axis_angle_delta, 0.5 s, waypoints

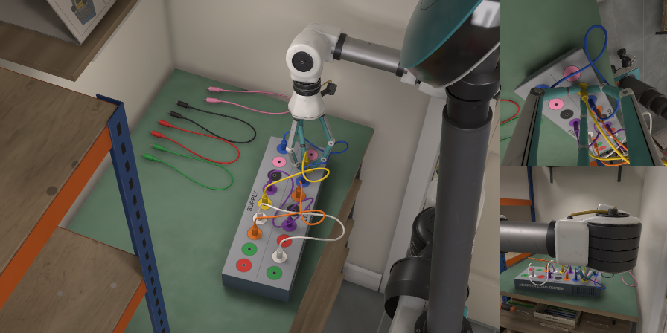R 404 -471 75, -14 24 -96, -59 76 27, 13, tips 0 -14 198, 11 7 198, -11 7 198. Base. Camera 89 587 1486, 24 -56 -79, -92 -39 -1

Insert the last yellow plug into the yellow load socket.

position: -0.2 0.2 2.5; rotation: -0.86 -0.51 0.00 15.5; gripper: 2.6; thumb: 0.0 -0.5 0.1; index: 0.7 0.4 0.1; middle: -0.5 0.3 0.1
base: 0.0 0.0 0.0
